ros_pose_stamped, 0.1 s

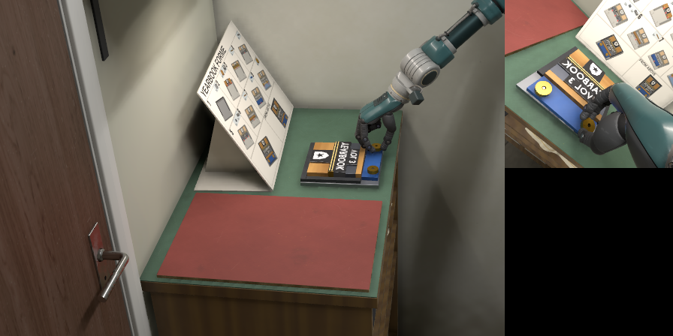R 366 -429 39, 0 2 -100, 100 0 0, 14, tips 15 30 123, 24 56 124, 8 63 126, -10 42 56, -22 42 51. Base. Camera 476 1348 1096, 9 -85 -52, -99 -6 -9
pose: {position: {x: 0.3663, y: -0.4291, z: 0.0386}, orientation: {x: -0.707, y: -0.707, z: -0.005, w: 0.006}}
gripper: {position: 0.0145}
thumb: {thumb_x: 0.0153, thumb_y: 0.0303, thumb_z: 0.1231}
index: {index_x: 0.0237, index_y: 0.0565, index_z: 0.1242}
middle: {middle_x: 0.0077, middle_y: 0.0631, middle_z: 0.1262}
ring: {ring_x: -0.0099, ring_y: 0.0421, ring_z: 0.0560}
little: {little_x: -0.0220, little_y: 0.0416, little_z: 0.0514}
base: {forward: 0.0000, left: 0.0000, turn_left: 0.000}

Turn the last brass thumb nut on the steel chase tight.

pose: {position: {x: 0.3648, y: -0.4322, z: 0.0370}, orientation: {x: -0.792, y: -0.610, z: 0.003, w: 0.006}}
gripper: {position: 0.0000}
thumb: {thumb_x: 0.0172, thumb_y: 0.0430, thumb_z: 0.1202}
index: {index_x: 0.0220, index_y: 0.0516, index_z: 0.1226}
middle: {middle_x: 0.0057, middle_y: 0.0497, middle_z: 0.1209}
ring: {ring_x: -0.0099, ring_y: 0.0431, ring_z: 0.0561}
little: {little_x: -0.0219, little_y: 0.0415, little_z: 0.0504}
base: {forward: -0.0001, left: 0.0001, turn_left: 0.000}
